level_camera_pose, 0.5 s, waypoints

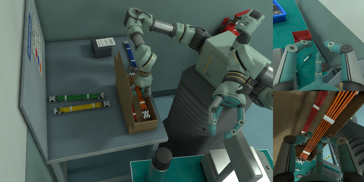R 111 960 805, 0 100 0, 96 0 26, 21, tips 0 -28 147, 9 11 142, -10 11 142. L 291 585 366, -35 45 -82, -78 -62 0, 36, tips 0 26 147, 23 -13 147, -22 -13 147. Base. Camera 1077, 7 76 65, 100 -9 0
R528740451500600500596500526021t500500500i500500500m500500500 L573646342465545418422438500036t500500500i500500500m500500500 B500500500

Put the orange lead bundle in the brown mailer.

R529762452499600500594501533006t500519492i502491498m498491498 L573646342465545418421439500036
